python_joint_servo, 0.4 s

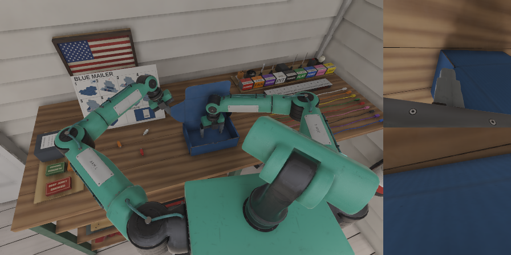R joints 89 18 -103 87 91 -78 60, 598 -33 16, -4 -3 -100, 15 -99 2, 95. L joints 87 43 -86 86 111 -77 51, 651 173 138, -7 -46 -89, 19 -88 44, 0. Torso joints 629. Base. Camera -65 179 893, 63 -10 -77, -13 -99 2
right.servo_j([1.548, 0.317, -1.806, 1.521, 1.586, -1.366, 1.052])
right.gripper.move(0.095)
left.servo_j([1.520, 0.742, -1.502, 1.498, 1.933, -1.337, 0.883])
left.gripper.move(0.000)
torso.move(0.629)
base.move(0.000, 0.000, 0.000)

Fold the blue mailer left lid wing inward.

right.servo_j([1.514, 0.306, -1.819, 1.485, 1.567, -1.344, 1.032])
right.gripper.move(0.096)
left.servo_j([1.508, 0.733, -1.493, 1.481, 1.926, -1.339, 0.877])
torso.move(0.631)
